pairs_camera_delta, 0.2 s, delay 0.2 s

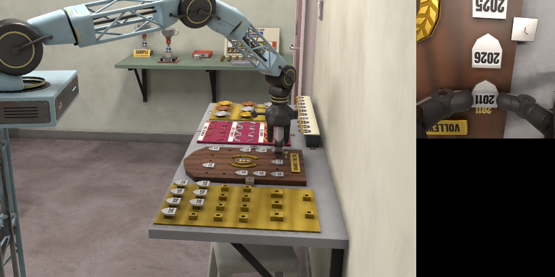R 255 41 1931, 1 94 35, 12 -35 93, 29, tips 0 -28 158, 30 108 171, 0 24 161, -30 102 173. Base. Camera 651, 0 -95 -30

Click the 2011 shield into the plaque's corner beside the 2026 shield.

position x=+0 y=+0 z=+0 grip=+3 thumb thumb_x=+0 thumb_y=-2 thumb_z=+0 index index_x=+0 index_y=+1 index_z=+0 middle middle_x=+0 middle_y=+1 middle_z=+0 ring ring_x=+0 ring_y=+0 ring_z=+0 | base forward=+0 left=+0 turn_left=+0.0
